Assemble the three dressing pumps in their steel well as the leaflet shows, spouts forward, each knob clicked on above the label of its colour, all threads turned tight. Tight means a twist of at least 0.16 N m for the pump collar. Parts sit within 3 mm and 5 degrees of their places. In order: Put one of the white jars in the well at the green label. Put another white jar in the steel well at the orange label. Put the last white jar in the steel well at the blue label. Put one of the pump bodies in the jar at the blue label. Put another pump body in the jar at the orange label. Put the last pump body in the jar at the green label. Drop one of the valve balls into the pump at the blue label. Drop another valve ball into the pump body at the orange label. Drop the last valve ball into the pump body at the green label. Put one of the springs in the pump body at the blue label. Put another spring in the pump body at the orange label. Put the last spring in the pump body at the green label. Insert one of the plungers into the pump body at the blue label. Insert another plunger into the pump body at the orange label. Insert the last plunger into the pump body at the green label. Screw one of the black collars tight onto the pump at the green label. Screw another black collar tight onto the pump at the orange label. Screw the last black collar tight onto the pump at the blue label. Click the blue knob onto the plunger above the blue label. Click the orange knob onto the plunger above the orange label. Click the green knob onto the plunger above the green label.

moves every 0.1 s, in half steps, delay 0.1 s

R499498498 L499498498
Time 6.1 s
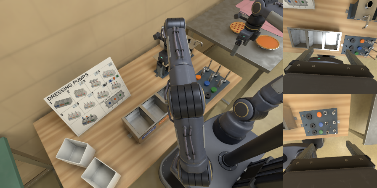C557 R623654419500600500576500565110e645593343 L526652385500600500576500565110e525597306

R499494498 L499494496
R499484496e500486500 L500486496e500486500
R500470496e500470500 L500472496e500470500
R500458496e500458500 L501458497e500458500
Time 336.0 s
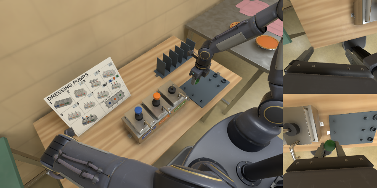C557 R562682389500600500576500565036e608565364 L447656272500600500594500534109e510559246

R395438467
R403448471
R413460474
R432478479
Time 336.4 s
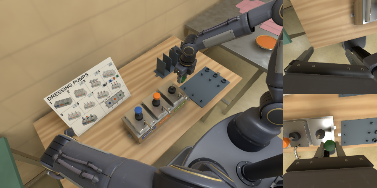C557 R541671383501600500576500565036e599565361 L447656272500600500594500534109e510559246

R449494485
R473510491
R492518497
R502514499
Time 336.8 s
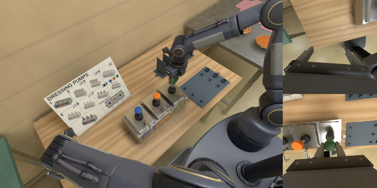C557 R534672381500600500576500565036e594567361 L447656272500600500594500534109e510559246

hold
hold
hold
hold
hold
hold
R503498501
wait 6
R504502499
R505504496
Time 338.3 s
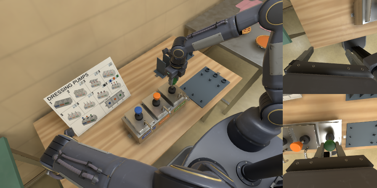C557 R534673381500600500576500565036e593567362 L447656272500600500594500534109e510559246

R505508496
R504508499
R502508499
hold
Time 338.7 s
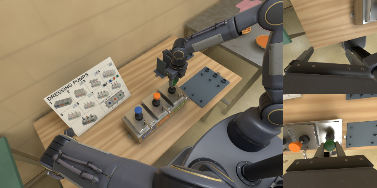C557 R534675381500600500576500565036e593568362 L447656272500600500594500534109e510559246

hold
hold
R504504499
R504512500
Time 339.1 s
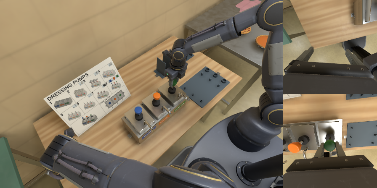C557 R534675381500600500576500565036e593568362 L447656272500600500594500534109e510559246

R503516501
R502516499
R504518499
R504522499
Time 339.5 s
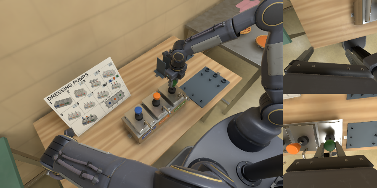C557 R534677381500600500576500565036e592568362 L448656272500600500594500534109e510559246

hold
hold
R506514498
R506508498
R506504498
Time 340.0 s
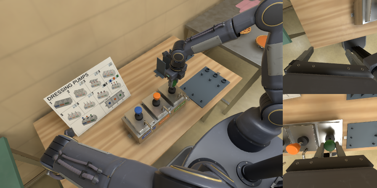C557 R534677381500600500576500565036e592568362 L447656272500600500594500534109e510559246

R506500498
hold
hold
hold
R502500499500500500512
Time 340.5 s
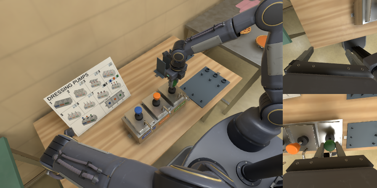C557 R534677381500600500576500565036e592568362 L447656272500600500594500534109e510559246

hold
hold
hold
hold
hold
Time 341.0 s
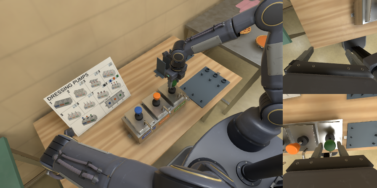C557 R534677381500600500576500565048e592568362 L447656272500600500594500534109e510559246

R504498499
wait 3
R502480499
R504458500500500500522
R511438500
R524430501
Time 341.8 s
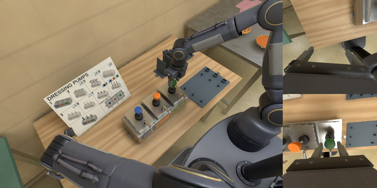C557 R535672381500600500576500565048e596566360 L447656272500600500594500534109e510559246

R556430506
R592438512
R621454513
R632470514
